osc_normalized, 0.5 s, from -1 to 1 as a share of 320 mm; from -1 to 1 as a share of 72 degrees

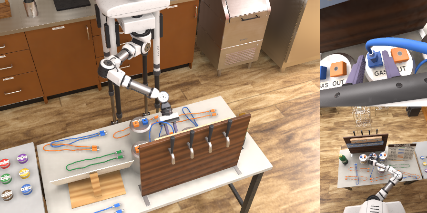R 863 -25 951, 74 -1 -67, -1 -100 0, 36. Base. Camera 2010 -556 2450, -66 26 -71, 36 93 1

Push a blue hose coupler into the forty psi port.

[-0.148, 0.033, 0.068, -0.032, 0.074, 0.124, 0.34, 0.000, 0.000, 0.000]
